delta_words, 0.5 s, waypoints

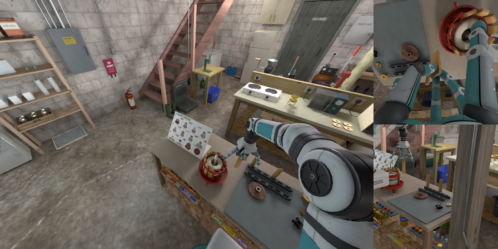R 332 641 442, 1 100 0, 21 -1 98, 8, tips 0 -11 147, 100 -33 140, 7 11 146, -7 10 147, -90 -29 145. Base. Camera 954, 0 66 75, 100 0 0

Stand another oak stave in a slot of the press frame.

R left 120 up 7 near 11 ccw 12 close 8t500511493i500500500m495491494r505491494l500500500 B500500500
